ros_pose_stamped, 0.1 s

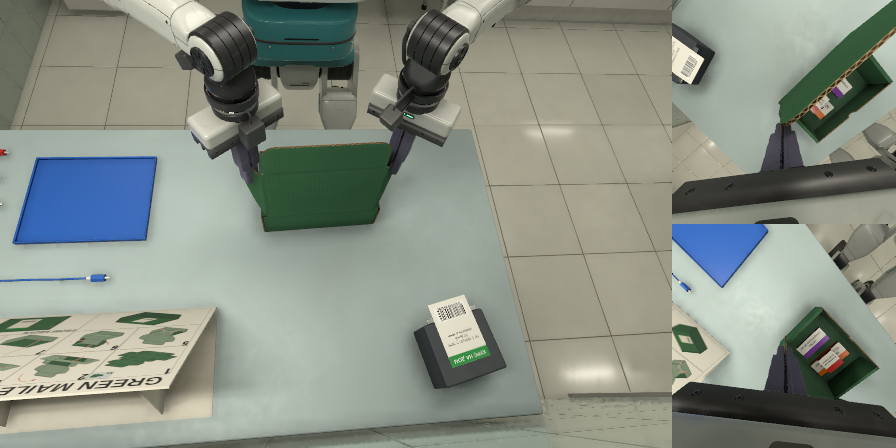R 556 -109 180, 5 0 -100, -61 79 -3, 2. L 542 152 180, 5 0 -100, -54 -84 -3, 2. Base. Camera 923 -36 781, -40 11 -91, 7 99 9
right_pose: {position: {x: 0.5558, y: -0.1086, z: 0.1803}, orientation: {x: -0.324, y: 0.946, z: -0.006, w: 0.025}}
right_gripper: {position: 0.0018}
left_pose: {position: {x: 0.5423, y: 0.1516, z: 0.1801}, orientation: {x: -0.959, y: 0.281, z: -0.024, w: 0.007}}
left_gripper: {position: 0.0018}
base: {forward: 0.0000, left: 0.0000, turn_left: 0.000}

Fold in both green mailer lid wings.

right_pose: {position: {x: 0.5512, y: -0.1024, z: 0.1783}, orientation: {x: -0.248, y: 0.968, z: -0.005, w: 0.033}}
right_gripper: {position: 0.0000}
left_pose: {position: {x: 0.5382, y: 0.1457, z: 0.1771}, orientation: {x: -0.978, y: 0.205, z: -0.035, w: 0.006}}
left_gripper: {position: 0.0002}
